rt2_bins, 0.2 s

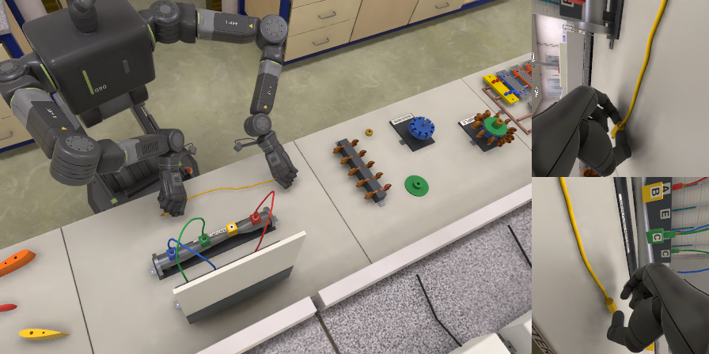R 452 -65 17, 7 -63 -77, 100 6 4, 9, tips 18 30 106, 18 64 107, 6 43 74, -10 40 66, -21 39 60. L 584 334 0, 36 52 -78, -85 53 -3, 2, tips 17 -35 105, 19 -59 107, 6 -45 62, -10 -43 56, -22 -42 51. Base. Camera 1006 -205 1120, -36 36 -86, 62 78 7

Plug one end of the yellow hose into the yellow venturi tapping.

0 128 128 120 128 128 128 233 128 126 129 128 128 129 128 128 128 129 128 128 128 129 127 128 128 128 128 128 128 255 128 128 128 128 128 128 128 128 128 128 128 128 128 128 128 128 128 128
